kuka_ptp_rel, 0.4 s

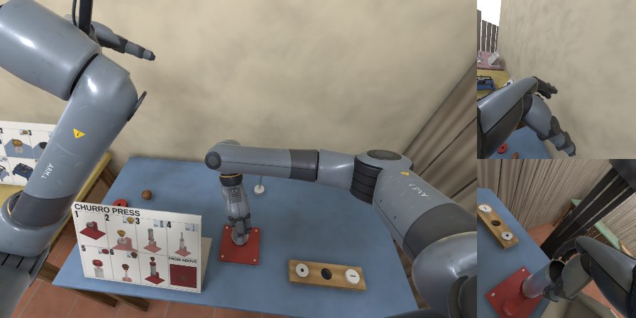R joints 58 34 -72 88 99 -97 -118, 442 -75 1034, 0 0 -100, -100 -2 0, 58, tips 17 9 123, 27 84 125, 6 84 125, -13 40 67. L joints 44 31 -23 128 1 -100 110, 599 130 1499, 74 -45 -50, -58 -80 -13, 96, tips 17 13 122, 29 -106 124, 6 -107 125, -18 -107 121. Torso joints 903. Base. Camera 129 -14 1657, 67 -11 -74, -17 -99 0

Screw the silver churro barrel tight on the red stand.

R: PTP_REL {A1 -0.05, A2 0.12, A3 0.02, A4 0.10, A5 0.00, A6 0.02, A7 -0.05}
R: GRIP(50.4)
R: SET_thumb({thumb_x 0.1, thumb_y -4.0, thumb_z 0.0})
R: SET_index({index_x -0.4, index_y -5.0, index_z 0.0})
R: SET_middle({middle_x 0.0, middle_y -4.9, middle_z 0.1})
L: PTP_REL {A1 0.12, A2 -0.05, A3 -0.15, A4 -0.04, A5 -0.07, A6 -0.09, A7 0.05}
